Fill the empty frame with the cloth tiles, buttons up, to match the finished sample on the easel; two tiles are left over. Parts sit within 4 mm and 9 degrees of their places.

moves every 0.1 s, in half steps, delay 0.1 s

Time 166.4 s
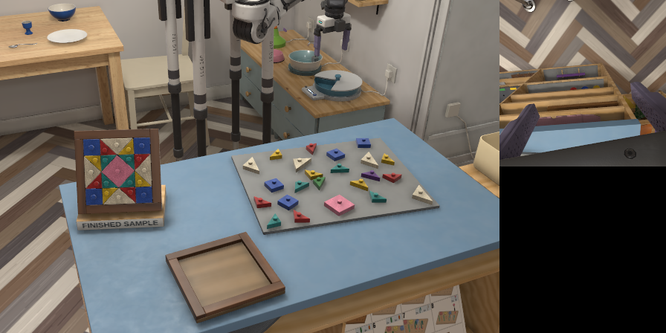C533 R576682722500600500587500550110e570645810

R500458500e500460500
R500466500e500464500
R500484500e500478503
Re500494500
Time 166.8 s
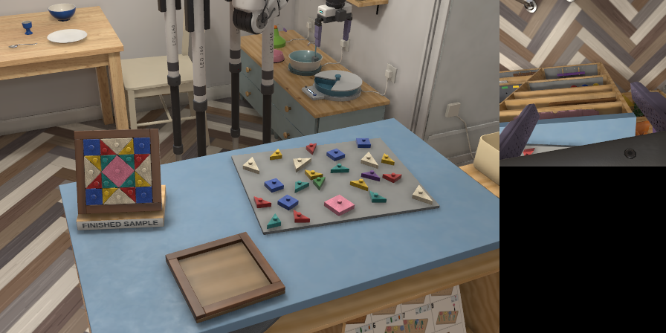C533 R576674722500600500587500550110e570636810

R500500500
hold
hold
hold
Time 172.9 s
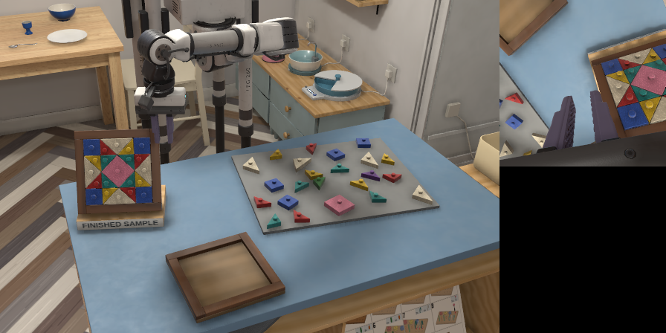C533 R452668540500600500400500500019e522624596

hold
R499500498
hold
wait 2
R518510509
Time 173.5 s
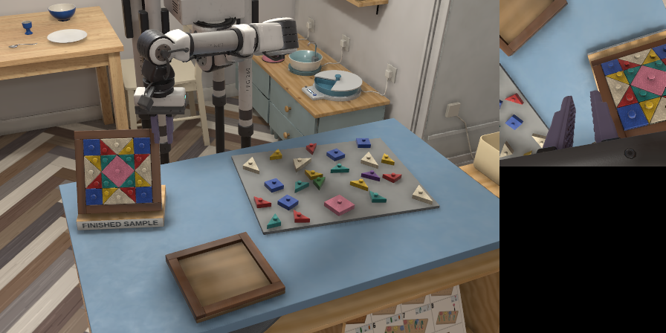C533 R452668540500600500400500500019e522624596

R538522520500502500500
R562538534500504500500
R580550545500508500500
R592556553500512500500
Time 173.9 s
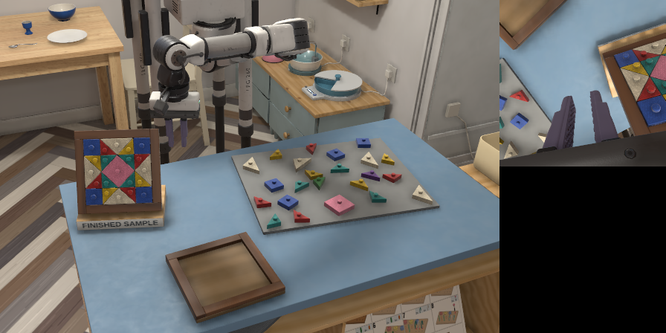C533 R462675545500600500400500503019e530626600

R596558555500514500500
R597560557502516499500
R597562557503516500500
R597562557503514500500
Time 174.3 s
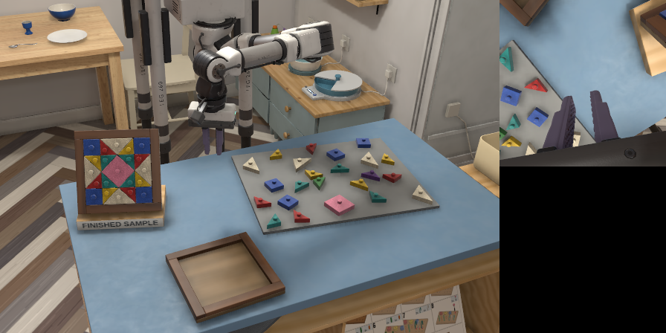C533 R483688557500600500401500514019e548633616

R597560557500514500500
R597560557500516500500e552548600
R593558555502514499500e544552596
R584552550502512499500e531542586
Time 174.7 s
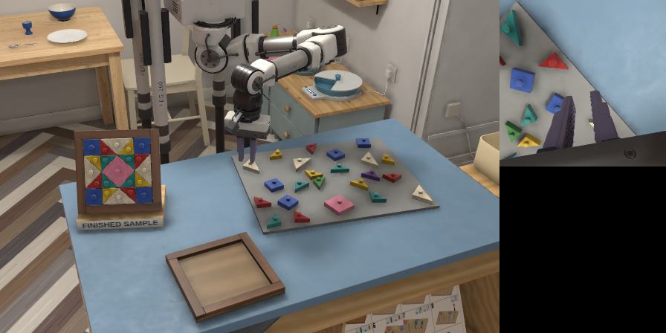C533 R504701570500600500403500525019e561643637

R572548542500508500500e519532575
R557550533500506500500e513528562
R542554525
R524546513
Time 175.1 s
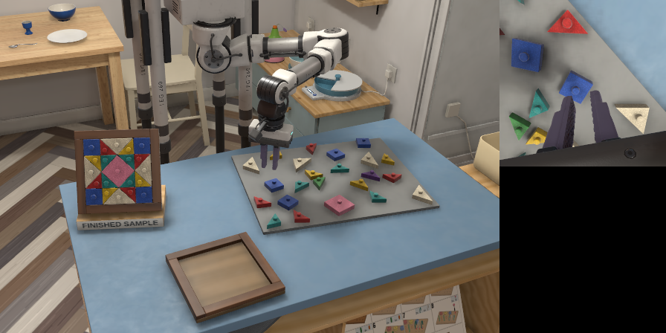C533 R519712578500600500405500531019e567651654

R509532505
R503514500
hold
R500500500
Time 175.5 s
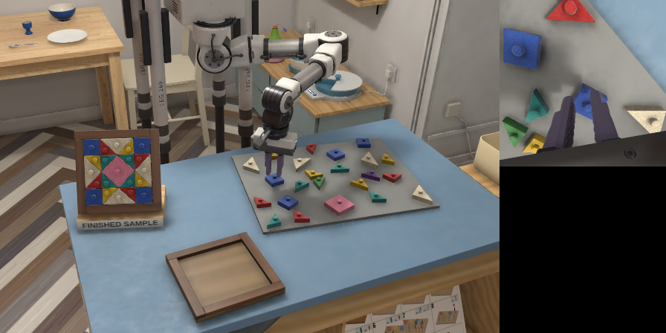C533 R521718579500600500405500531019e567655657

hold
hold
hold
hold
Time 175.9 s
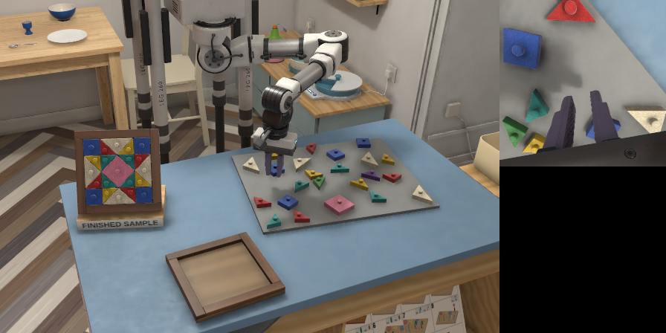C533 R521718579500600500405500531019e567655657

hold
R504502523
R504504549
R507504567
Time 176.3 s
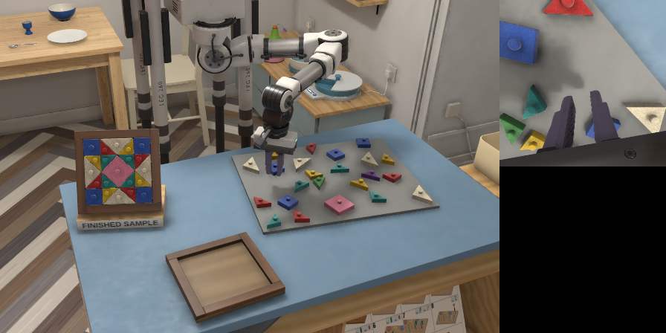C533 R522719584500600500405500530019e567655663

R506504573
R505504559
R502502537
R501500517
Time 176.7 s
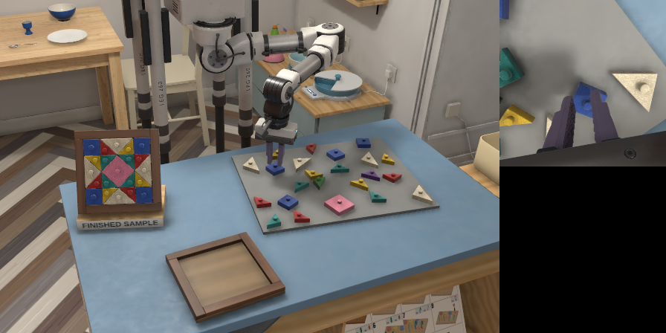C533 R523719596500600499405500530019e567655674

R501500504
hold
hold
R502506509
R503514516
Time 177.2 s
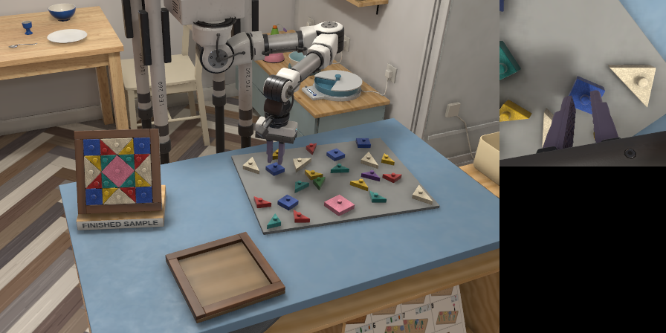C533 R523719597500600500405500531019e567654677

R502518512
R500520503
R500516500
R500512500
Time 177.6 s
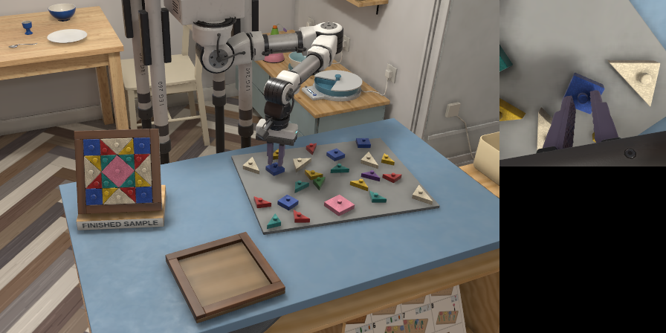C533 R523723600500600500405500530019e566656679

hold
hold
R500500500500500500480
hold
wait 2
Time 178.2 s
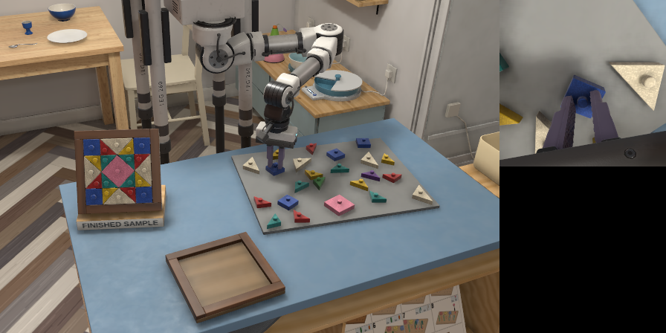C533 R523725600500600500405500530019e566657679

hold
hold
hold
hold
R499480498
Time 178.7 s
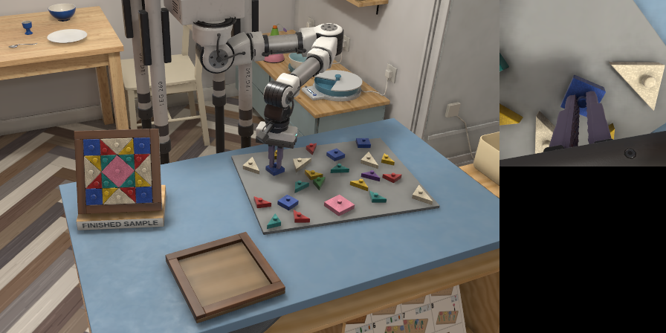C533 R523725600500600500405500530011e566657679

R498460494
R495454481
R489458462
R479470431500502500500e505492415
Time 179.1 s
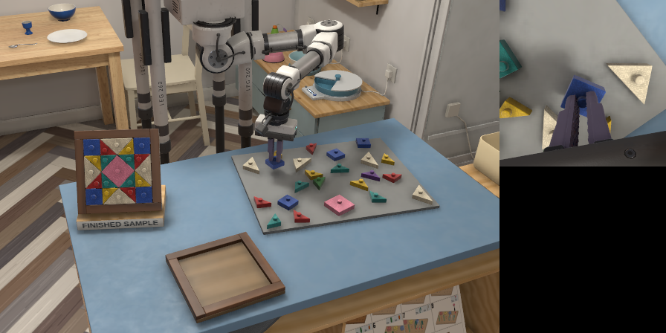C533 R522717597500600500405500531011e566653677

R473482405500504500500
R467492389500506500500
R466496385500508500500
R465498383499510498500
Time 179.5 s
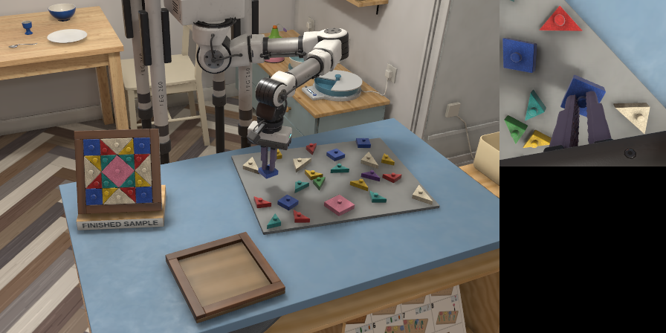C533 R516713576500600501406500534011e567652655

R463498382497508500500
R465498381497508500500
R465498381499508498500
R465500381499510498500
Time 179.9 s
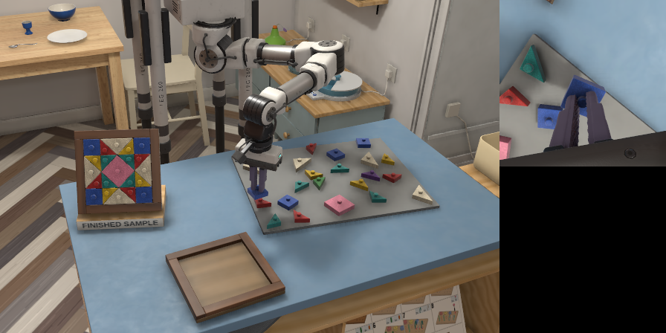C533 R508712550500600501408500540011e560652628

R466500382497510500500
R467500386497508500500
R468502394
R474506410499504498500
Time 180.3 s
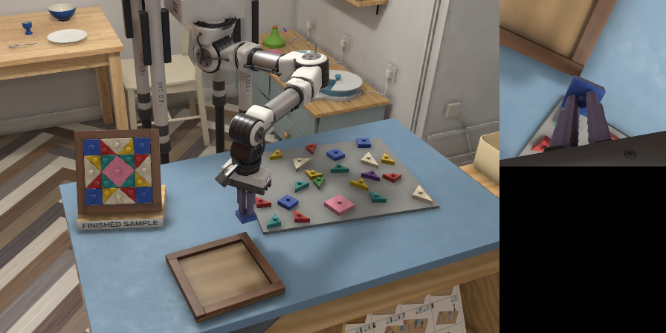C533 R499712522500600501411500546011e542653602

R482510429
R490514454
R495516475
R499516490
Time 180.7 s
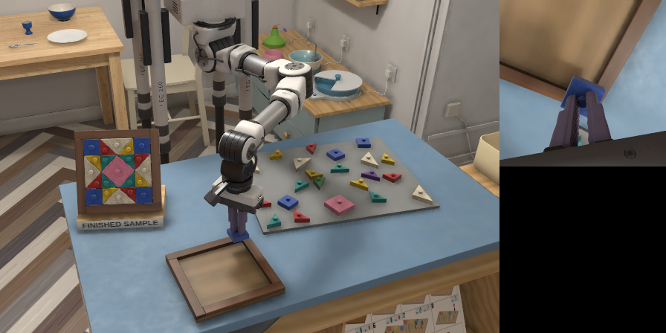C533 R496714512500600501412500547011e534654594

R502514496
R502510499
hold
R500502500
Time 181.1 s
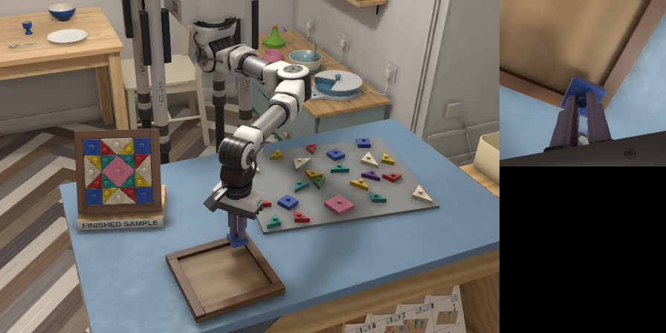C533 R496717511500600500412500547011e533656593

hold
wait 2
R498512501
R497524503
R498526501
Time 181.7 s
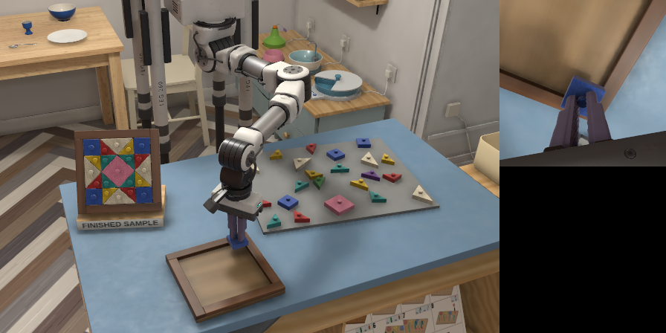C533 R496719511500600500412500547011e533656593

R500522500
R501516504
R502512509498502501500
R502508506
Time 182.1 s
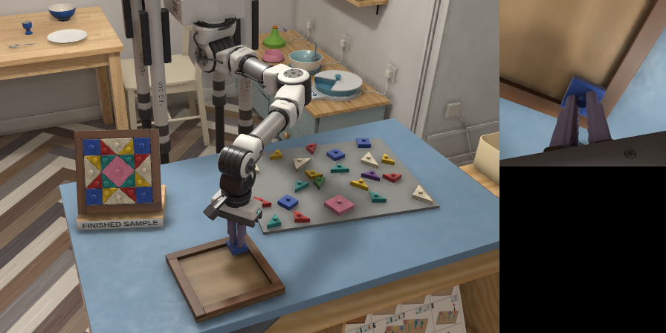C533 R496723512500600500412500547011e533659593

R501508504501500502510
hold
R500506503502500499500
hold
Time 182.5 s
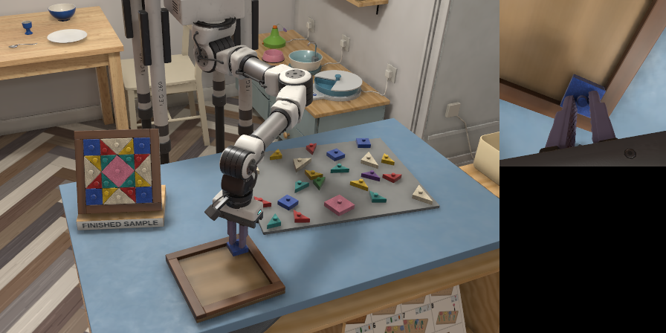C533 R496724512500600500412500547020e534660594

R500500500
hold
hold
R501478502
R505458506
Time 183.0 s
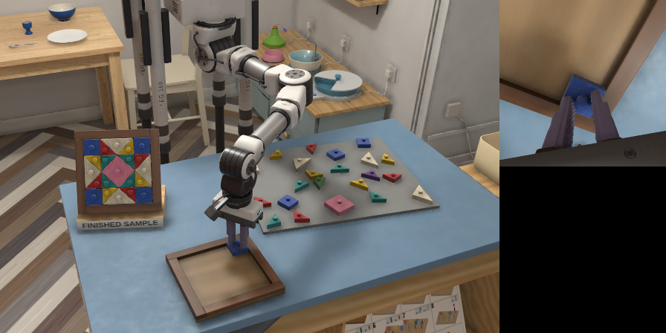C533 R496724512500600500412500547021e534660594

R515454521500502500500
R529464541
R552476568501506502500
R569486591501512502500e578494586
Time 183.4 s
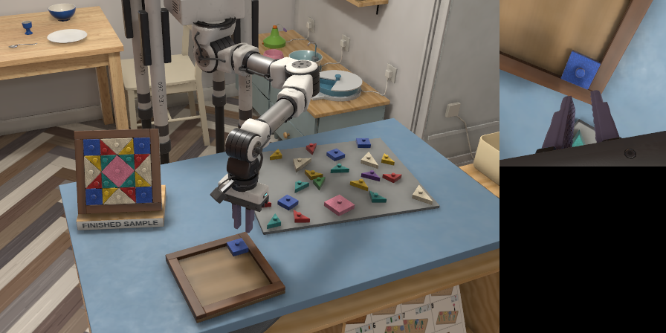C533 R503714521500600500413500549021e543654603

R576492603500514500500e579500601
R577496607502516499500
R576498606503516500500
R574502600501514502500
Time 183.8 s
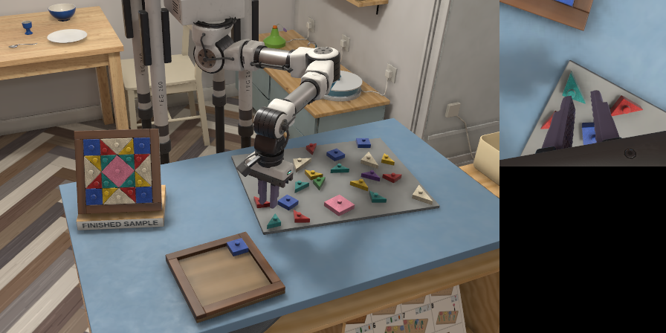C533 R517713541501600499418501558021e555654620

R562512583501508502500
R546522564503504500500
R527528538
R511528517
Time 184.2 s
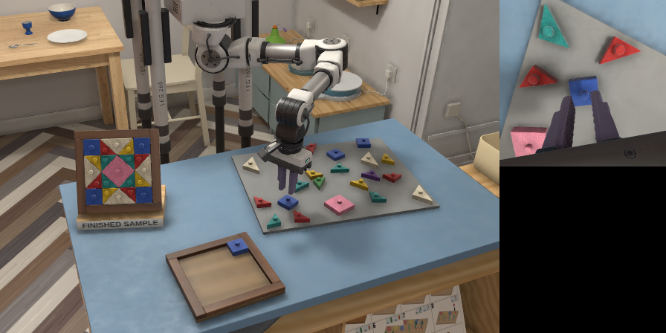C533 R529716557500600500422500562021e564654640

R504516505
hold
hold
R502516499
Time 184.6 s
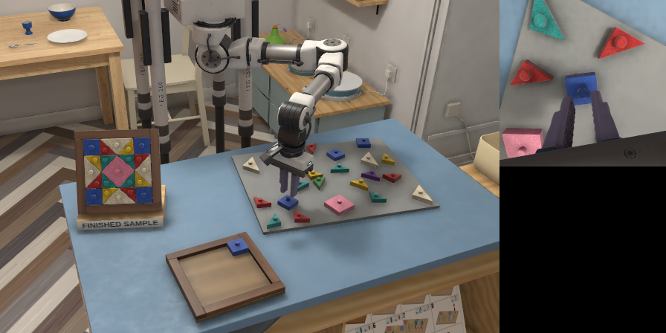C533 R530719558500600500422500562021e565656642

R500530497
R499528498
R499516498
hold
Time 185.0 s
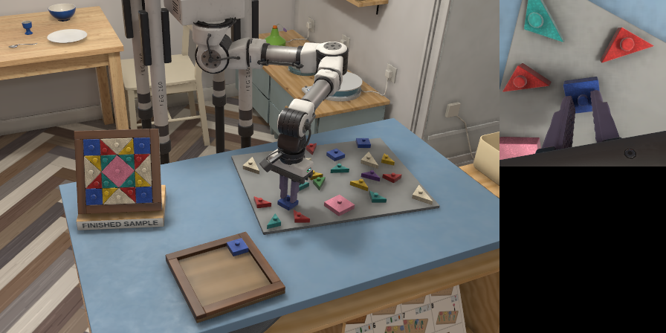C533 R530724558500600500422500562021e565658642

R500502500
R500500500500500500479
hold
R500500500
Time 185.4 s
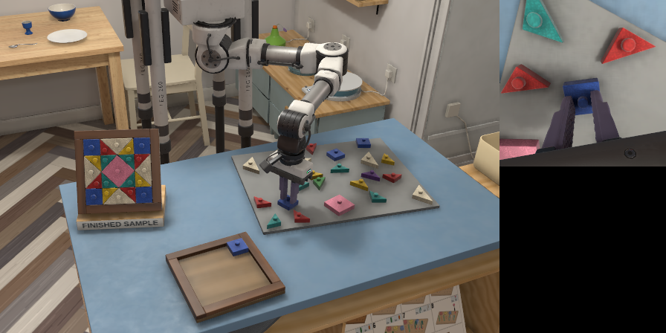C533 R530724558500600500422500562019e565658641

hold
hold
hold
R499478498
R496458495
